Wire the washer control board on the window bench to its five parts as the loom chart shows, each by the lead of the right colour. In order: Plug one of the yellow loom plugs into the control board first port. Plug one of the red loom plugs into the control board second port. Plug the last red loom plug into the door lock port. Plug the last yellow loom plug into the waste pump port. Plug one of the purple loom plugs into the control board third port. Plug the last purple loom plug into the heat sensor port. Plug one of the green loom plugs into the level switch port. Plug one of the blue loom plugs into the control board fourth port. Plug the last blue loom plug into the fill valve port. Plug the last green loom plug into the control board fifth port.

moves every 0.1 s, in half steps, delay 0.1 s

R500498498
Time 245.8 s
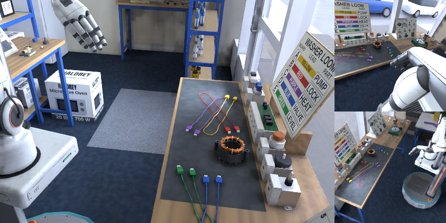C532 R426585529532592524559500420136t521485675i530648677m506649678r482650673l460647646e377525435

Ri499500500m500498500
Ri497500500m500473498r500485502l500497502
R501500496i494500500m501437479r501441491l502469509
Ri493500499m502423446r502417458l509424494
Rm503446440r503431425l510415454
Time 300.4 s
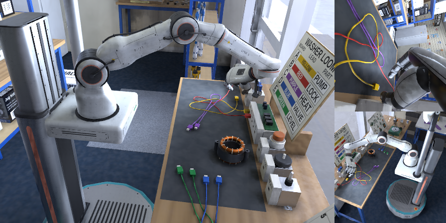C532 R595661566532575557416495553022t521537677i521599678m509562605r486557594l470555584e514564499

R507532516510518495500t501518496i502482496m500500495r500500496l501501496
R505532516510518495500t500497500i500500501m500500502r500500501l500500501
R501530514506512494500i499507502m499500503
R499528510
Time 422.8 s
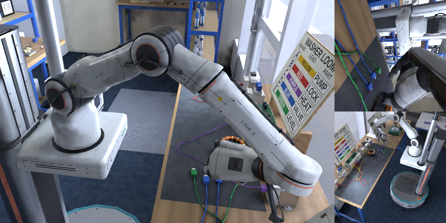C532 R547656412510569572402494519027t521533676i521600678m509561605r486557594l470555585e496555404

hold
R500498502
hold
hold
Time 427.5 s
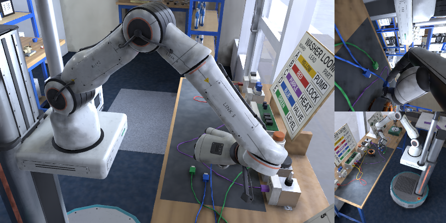C532 R541656435525570566408496540004t521547676i522582678m510562591r486558580l469559573e486537414

R481490583504536500500t503527491i504474490r500502499
R485492579502538500500r499502499
R489492578502536500500
R493494578502536500500
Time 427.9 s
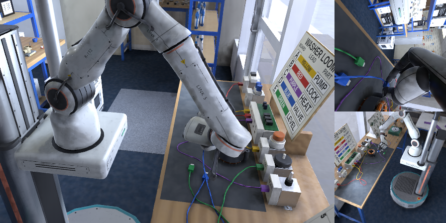C532 R539654453543570557423496564004t521547676i522582678m510564589r486561579l469559572e476527422

R498496576502538500500
R502494572504538500500
R508494573504536498500
R516496569502536498500
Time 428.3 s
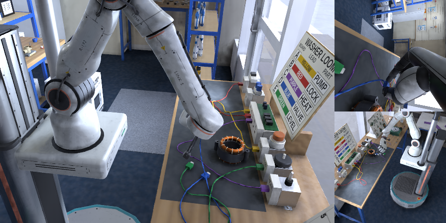C532 R541654471559570540447496585004t521547676i522582678m510564589r485561579l469559572e468521430

R522496567502536498500
R530494564502536498500
R540492564502538498500
R553492559502538498500
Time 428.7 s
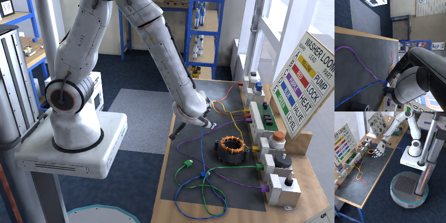C532 R547653483567570525469496595004t521547676i522582678m510564589r485561579l469559572e463518439

R561492550502536498500
R574492544502538498500
R584494539502536498500
R586496531502532496500
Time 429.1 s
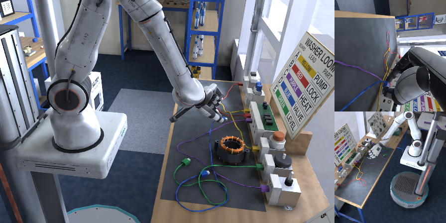C532 R562652492571570505498496600004t521547676i522582678m510564589r485561579l469559572e466519447

R583500525502526496500
R569504516502514498500
R558506507
R544508501500500496500
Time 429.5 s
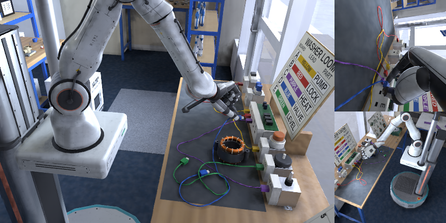C532 R579653497571571494513495599004t521547676i522582678m510564589r485561579l469559572e473524451

R530510498
R514506497
R504500498t504524492i504477491
Rt503516495i502484494m500501499r500501499
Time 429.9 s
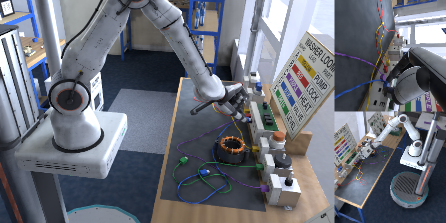C532 R585655497572570494513495599004t521547676i522582678m510564589r485561579l469559572e477527451

Rt503512497i502489496
R498498498
hold
hold
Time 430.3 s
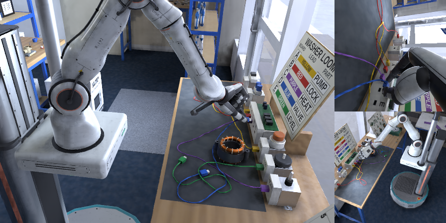C532 R585655497572569494513495599006t522546677i523582678m510565589r486561579l469559572e477527451

R496496496
hold
hold
hold
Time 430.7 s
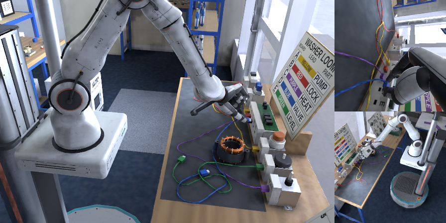C532 R585655496572569494513495599006t522546677i523582678m510565589r486561579l469559572e477526451

hold
hold
hold
hold
R500508500
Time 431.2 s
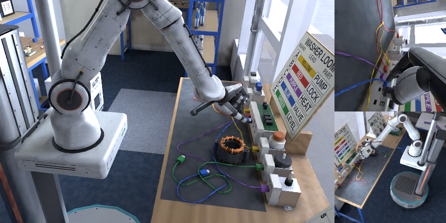C532 R585655496572569494513495599006t522546677i523582678m510565589r486561579l469559572e477526451

R502518500
R502524500
R502524500498500500500
R502522500
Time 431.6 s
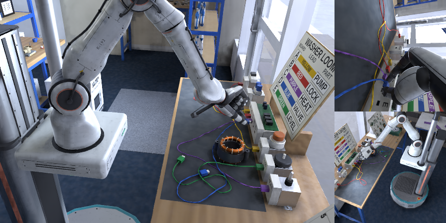C532 R586660497572569494513496599006t522546677i523582678m510565589r486561579l469559572e480529452

R504520500
R506510498
R508502498
R506498498
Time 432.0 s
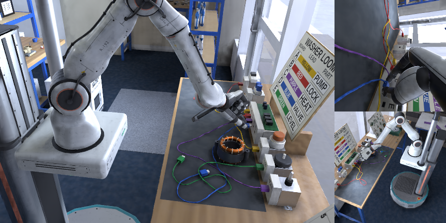C532 R587663497572569493513496599006t522546677i523582678m510565589r486561579l469559572e483532453

R506498496
R506496496t501513497
R506498496
R506498496
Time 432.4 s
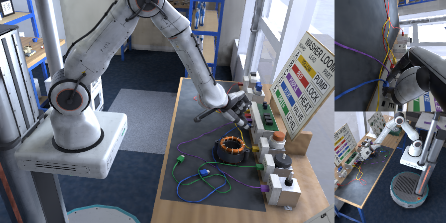C532 R589663497572569493513496599006t522546677i523582678m510565589r486561579l469559572e484532453

R508498496t501514495i502488496
R508498496t501517494i502485495
Rt501520494i503482494
Rt501522493i503480493
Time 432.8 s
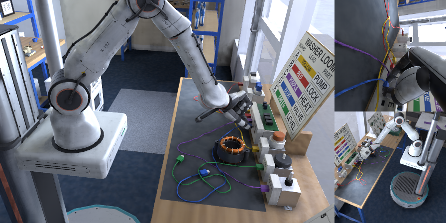C532 R590663497572570493513496599005t522547676i523582678m510565589r486561579l469559572e484533453

Rt501524492i504477491
R504498498t501527491i504474490
R506498498500500498500
R510500497
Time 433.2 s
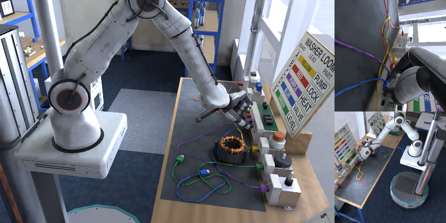C532 R590663497572570493513496599005t522547676i523582678m510565588r486561579l469559572e484533453

R514500497500498498500
R516500495
R518500495
R516500497
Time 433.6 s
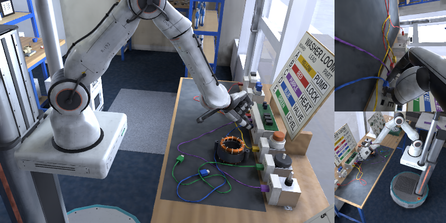C532 R591664496572569494512496599005t522547676i523582678m510564588r486561579l469559572e485533453

R520500495
R500500498500500500500
hold
hold
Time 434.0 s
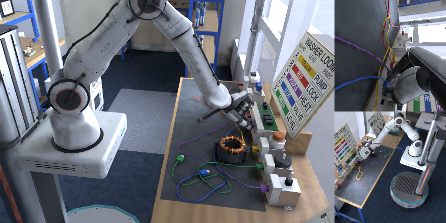C532 R591664496572569494512497599005t521547676i523582678m510564588r486561579l469559572e485533453

hold
Rt503527491
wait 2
R498498498500502498500
R494498500
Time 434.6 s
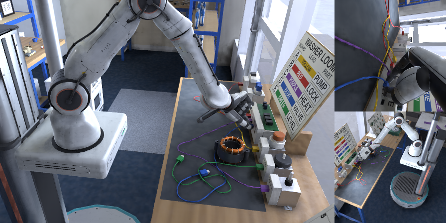C532 R591664496572569493513497599005t522547676i522582678m510564588r486561579l469559572e485533453

Rt502524492i504476491
Rt502517495i503483494
Rt502514496i502487495
Rt502513496
Rt502512497i502488496
R496498498t501505499i501495499
R496496496t500499500i500500501
Ri500501500
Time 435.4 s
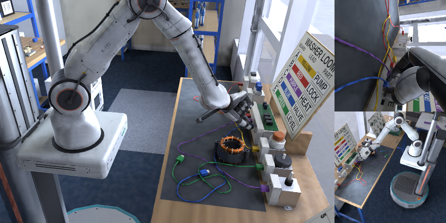C532 R591663496572569493513497599007t521546677i522584679m510564588r486561579l469559572e485533453

R496496496t500498500i500501500
Rt500498500i500501499
hold
Rt500501500
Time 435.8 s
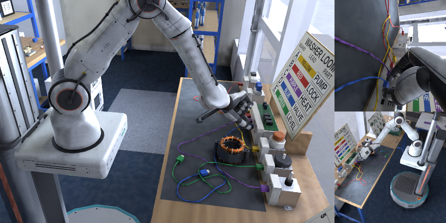C532 R591663496572569493513497599010t521544677i522586678m510564588r486561579l469559572e485533453

Rt500501500
Ri499500500
R490486499r501500500l499500500
R482472499
R468458492500498500500m500500501r500500501l500500501
R457452485500496500500t500499500i499503500m500500503r499499502l502497504
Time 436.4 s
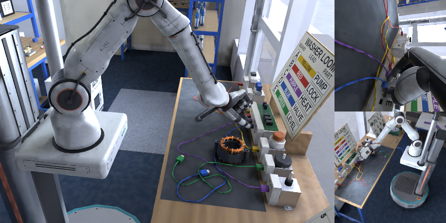C532 R588660496572569493513496599009t521544677i522586678m510564588r487561579l468559572e480529452

R442452471500488500500t500494500i499509500m499498510r499497509l502497508
R429456454500478500500t500489500i499513500m499498512r500498505l501498505
R423468441500468498500i500510500m499499506r500498509l500499503
R423482437502464498500m500500503r500498507l500500502
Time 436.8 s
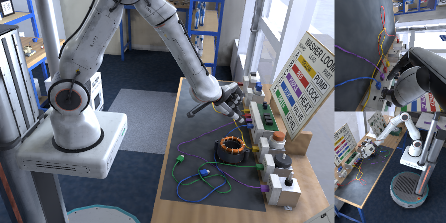C532 R575650489574568502500496600022t521537677i521597678m509562599r486559586l469556578e468521444

R427492438502464500500m500500503
R431496440500464502500r500500503l501500502
R435498442500462500500m500500503l501500502
R439498444500462500500m500500503l501500502
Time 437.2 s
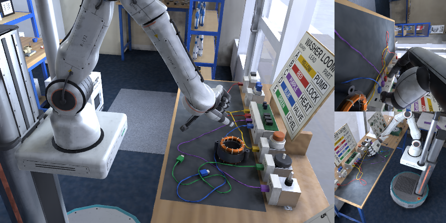C532 R559647477572566523473496596026t521533677i522600678m509562602r486557593l469556581e465519435

R441500444500464502500l500500503
R441500446500464502500
R439502446500464500500
R441502444500464500500l501500501
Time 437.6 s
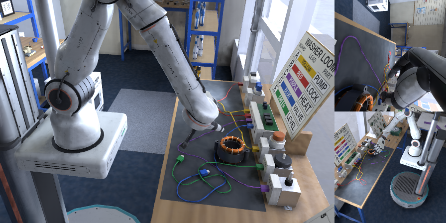C532 R546647467563565542448496585027t521533677i522600678m509562605r486557594l469556584e466520428

R439504444500464502500
R439506444500462502500
R433506442500462500500
R431508438502464500500
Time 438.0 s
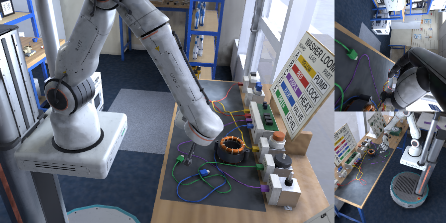C532 R532648455550564559426496567027t521533677i522600678m509562605r486557594l470556584e469523421

R429510440502468502500
R437514448500476502500
R444518459498484502500
R454522467
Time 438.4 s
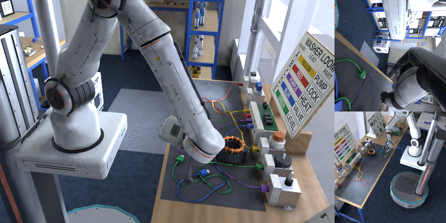C532 R516651443536562569413495550027t521533677i522600678m509562605r486557594l470556584e470525415

R471526482
R484526493
R494516500
R498506500
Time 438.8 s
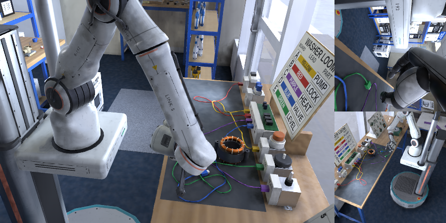C532 R512656440535563570413495549027t521533677i522600678m509562605r486557594l470556584e471527412

hold
R498498500
hold
hold
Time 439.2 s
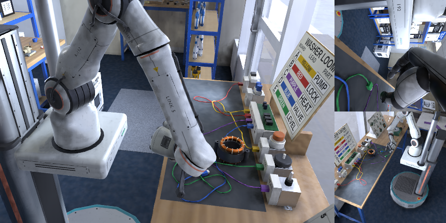C532 R512656440535563569413495549027t521533677i522600678m509562605r486557594l470556584e471527412

hold
R498500502
hold
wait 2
R502484498
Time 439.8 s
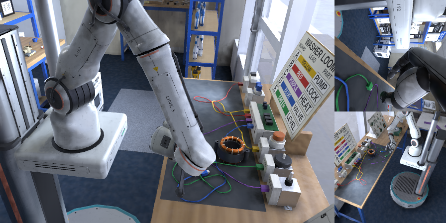C532 R512656441535563569413495549027t521533677i522600678m509562605r486557594l470556584e471527412

R504470494500504500500
R511466487500518500500
R517470483500532498500
R519476479500536498500
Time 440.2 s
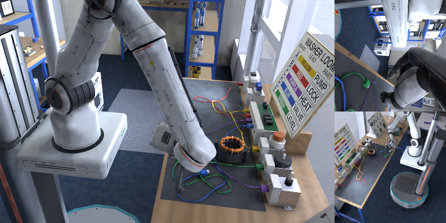C532 R514650438541564565418495557027t521533677i522600678m509562605r486557594l470556584e465523414

R519486479502536500500
R521494479502538500500
R521500479500538498500
R519504481500538498500
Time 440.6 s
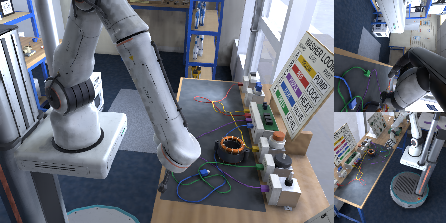C532 R521648432560563549440495580027t521533677i522600678m509562605r486557594l470556584e459520413

R521508481500536498500
R523520485500536498500
R521528489500534500500
R514530495500522500500
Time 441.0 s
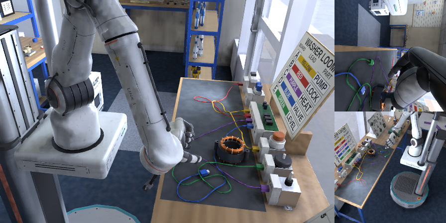C532 R526651429570563533461495592027t521533677i522600678m509562605r486557594l470556584e457520412

R508526498498510500500
R504516500
hold
hold
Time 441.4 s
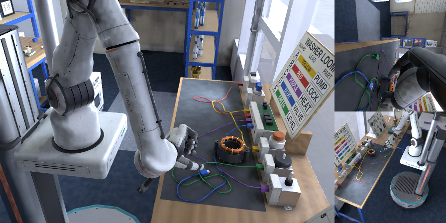C532 R528656428573563528468495595027t521533677i522600678m509562605r486557594l470556584e459521411

hold
R506502506500494500500t501506500i500494500
R511504515502490500500t500511500i500488500
R519508525502492500500t500512500i500487500
R526510532t500503500i500498499
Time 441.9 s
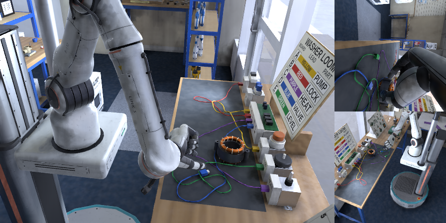C532 R529657430571563531464495593015t521541677i522592679m509562605r486557594l470556584e463523411

R528516538t501504499i501495498m500500499r500500499l500500499
R528520538t500501500i500497500m500500501r500499500l500499500
R526526534t500503500i500498501
R522528527t500503501i500498501l500500501
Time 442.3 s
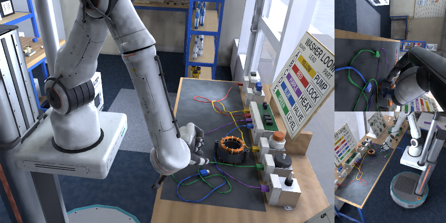C532 R536661438571563532463495593007t522545676i522586678m509562605r486557594l470555584e470526412

R515528521t500503499i500497499m500500499r500501499l500501500
R509530517t500501500i500499500m499500500r500501500
R506528508t500501500l501500500
R502524504i500499501
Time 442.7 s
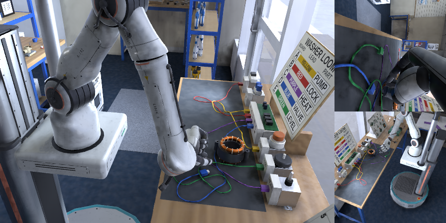C532 R540668442571563532463495593004t522548676i522585678m508562606r486557594l470556584e476530411

R500518502t499504500i500495500
R500512500t500505500i501494500
Rt500505500i501493500
R498502500t500504500i501494500
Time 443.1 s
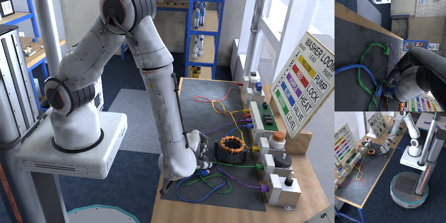C532 R540671443571563532463495593000t521552677i523580679m508562606r486557594l470556585e478532410

Rt500504500i500494500
Rt500505500i501493499
Rt500506499
Rt500507499
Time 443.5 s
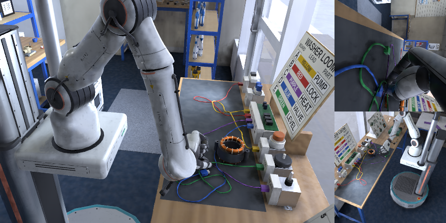C532 R540672443571563532463495593000t522555677i524576679m508562606r486557594l470556585e478532410

Rt500504498i501494498m501500499
Rt500508497i501490497m501500497r500500497l500500498
Rt501511496i502486495m501499495r500500496l501500496
Rt501512496i502486495m500500495r500500496
Rm500500495r500500496l501501496
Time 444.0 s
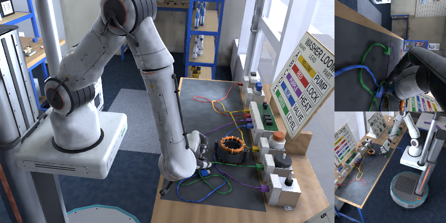C532 R540672443571563532463495593000t521556677i523574679m509562602r486557591l470556582e478532410

Rm500500495r500500496l501501496
R498496500m500500496r500500496
R496488498m500500496r500501496l500501497
R494478496498500500500m500500496r499501496l500501497
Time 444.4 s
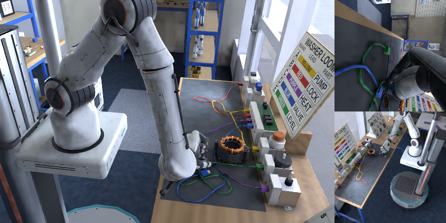C532 R540671443571563532463495593000t521556677i523574678m509562596r486557586l471557577e478532410

R494468496m500500496r499501496l500501497
R498464498500498500500m500501496r499501497l500501497
R504466502500492500500r500502497
R512474507500486500500m500502498l500501498
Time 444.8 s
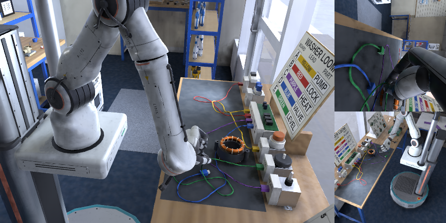C532 R539665442571563532462495592000t521556677i523574678m509563591r486558581l469558574e473527413

R521484511500480500500r500502499
R527494516502474500500r499502499
R529510516502472500500
R525520513500474500500
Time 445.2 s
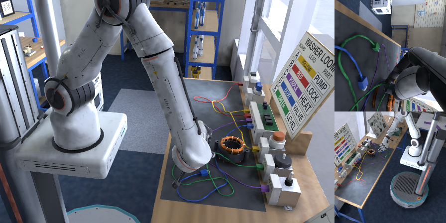C532 R544662445564563543447495585000t521556677i523574678m509564589r486561580l469559572e478531414

R515530511500480500500
R508528506500486498500
R502516502
hold
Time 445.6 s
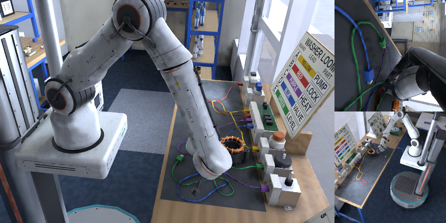C532 R547668448558563552436495577000t521556677i523574678m509564589r485561580l469559572e485537413

hold
hold
R500506502
R500512502t501511497i502488496
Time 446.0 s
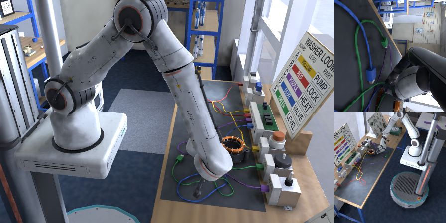C532 R547668448558563552436495577000t521556677i523574678m509564589r485561580l469559572e486537413

R500512500t501503499i501497499m500500503r500499502l501499502
R500506500t500488500i499514502m500499505r500499505l501497508
Rt500478500i498524500m500497512r501496510l501498508
Rt500477500i498525499m500498511r500497511l501498509
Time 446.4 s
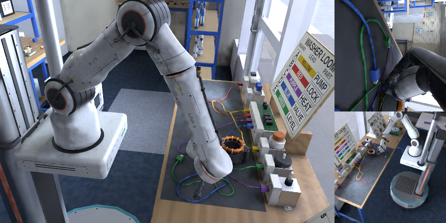C532 R547671448558563552436495577007t522546677i523586680m509562596r486559586l469556579e487539412

R498496500t500487500i499515499r500499507
R498492500i499505499m500500503r500500503
R498480500m499500503r500500502l500500501
R496468498500502500500l500500501
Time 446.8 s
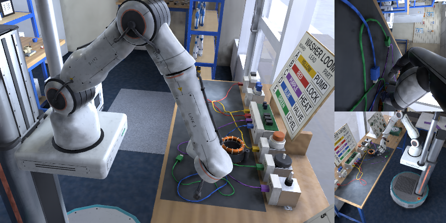C532 R547670448558563552436495577027t522533677i522600678m509561603r486557593l470556584e486537413

R486458491500508500500
R475452483500518500500
R462460470500526500500
R450474461502532500500
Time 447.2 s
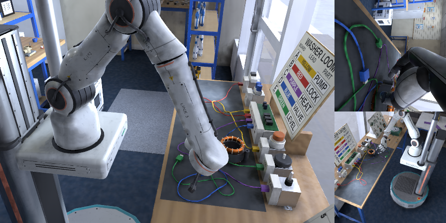C532 R544661445563563545444496583027t522533677i521600678m508561605r486557594l470556585e475529414

R446480457502532500500
R446482457500530500500
R452484461500526500500
R460488466500520500500
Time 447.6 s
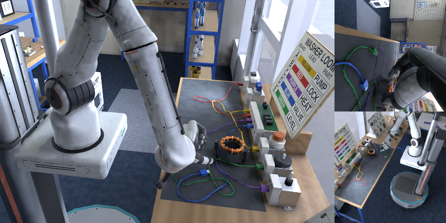C532 R533656435572563530466495594027t522533677i521600678m508561605r486557594l470556585e462522413

R471496474
R479502481
R491502489498500502500
hold
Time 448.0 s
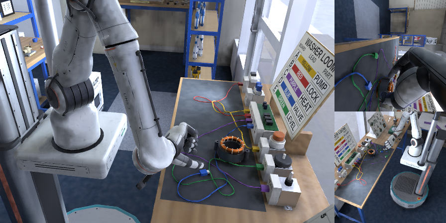C532 R528656429574563525472495596027t522533677i521600678m508561605r486557594l470556585e458521412

hold
hold
hold
R498520508502502500500t500501500
